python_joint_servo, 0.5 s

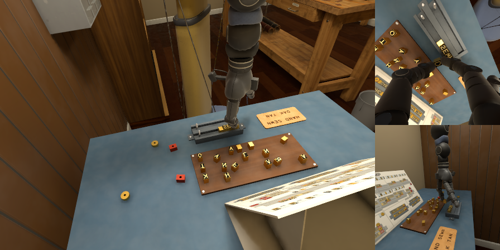R joints -8 110 -56 122 -24 -10 21, 270 -693 94, 0 0 -100, 9 100 0, 64, tips 0 -16 176, 15 16 178, -15 125 156. Torso joints 885. Base. Camera 353 -1179 528, -34 65 -68, 92 38 -10
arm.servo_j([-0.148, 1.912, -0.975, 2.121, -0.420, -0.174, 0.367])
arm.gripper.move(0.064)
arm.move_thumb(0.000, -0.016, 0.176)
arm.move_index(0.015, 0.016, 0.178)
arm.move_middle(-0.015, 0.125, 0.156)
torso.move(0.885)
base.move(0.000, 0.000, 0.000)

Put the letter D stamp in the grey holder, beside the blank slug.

arm.servo_j([-0.184, 1.915, -1.089, 2.129, -0.280, -0.201, 0.082])
arm.gripper.move(0.049)
arm.move_thumb(0.000, -0.009, 0.173)
arm.move_index(0.015, 0.004, 0.174)
arm.move_middle(-0.015, 0.127, 0.155)
base.move(0.000, 0.000, -0.001)
